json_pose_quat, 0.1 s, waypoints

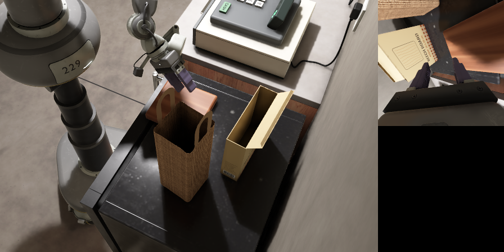R 416 202 1035, 65 13 -75, -75 -3 -66, 56. Camera 913 -298 1934, -37 38 -85, 71 70 1
{"arm": {"position": [0.416, 0.202, 1.035], "rotation": [0.286, -0.688, 0.633, -0.208], "gripper": 0.056}}

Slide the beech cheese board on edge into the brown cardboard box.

{"arm": {"position": [0.427, 0.220, 0.988], "rotation": [0.306, -0.734, 0.565, -0.220]}}
